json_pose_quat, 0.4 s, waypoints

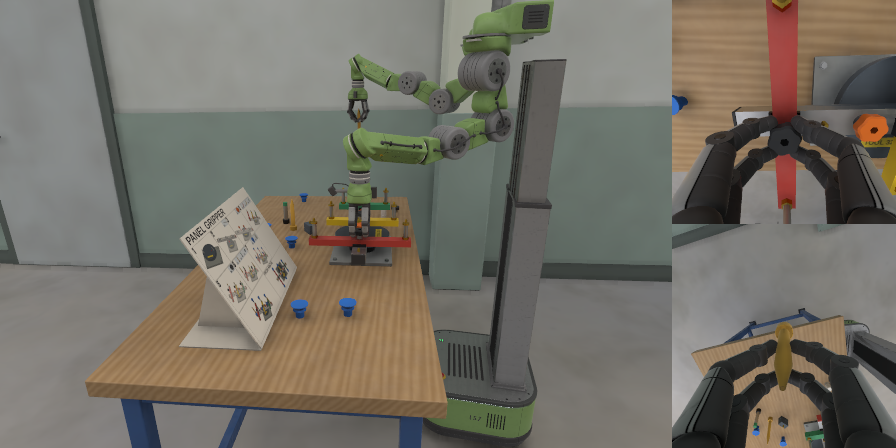R 604 -451 369, 0 0 -100, -100 7 0, 11, tips 19 -13 147, 18 14 147, -18 7 144, -18 -6 144. L 406 471 140, 0 1 -100, 10 -99 -1, 14, tips 20 15 145, 18 -15 145, -18 -13 145, -18 14 145. Base. Camera 172 1609 572, 25 -91 -33, -97 -25 -2
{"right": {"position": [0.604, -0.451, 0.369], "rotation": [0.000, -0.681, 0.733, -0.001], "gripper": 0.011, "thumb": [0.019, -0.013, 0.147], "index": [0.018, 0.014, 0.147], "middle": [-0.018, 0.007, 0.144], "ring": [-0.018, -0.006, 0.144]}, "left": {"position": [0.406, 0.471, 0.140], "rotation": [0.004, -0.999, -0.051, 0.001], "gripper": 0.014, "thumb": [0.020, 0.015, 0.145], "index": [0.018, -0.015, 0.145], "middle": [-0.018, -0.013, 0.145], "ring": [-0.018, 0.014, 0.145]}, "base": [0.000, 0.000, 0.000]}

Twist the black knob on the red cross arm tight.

{"right": {"position": [0.603, -0.452, 0.369], "rotation": [-0.001, -0.680, 0.733, 0.000], "gripper": 0.000, "thumb": [0.019, -0.004, 0.143], "index": [0.019, 0.000, 0.141], "middle": [-0.018, 0.001, 0.142], "ring": [-0.018, 0.000, 0.142]}, "left": {"position": [0.406, 0.471, 0.141], "rotation": [0.003, -0.999, -0.051, 0.001], "gripper": 0.009, "thumb": [0.019, 0.018, 0.145], "middle": [-0.018, -0.016, 0.145], "ring": [-0.018, 0.016, 0.145]}}
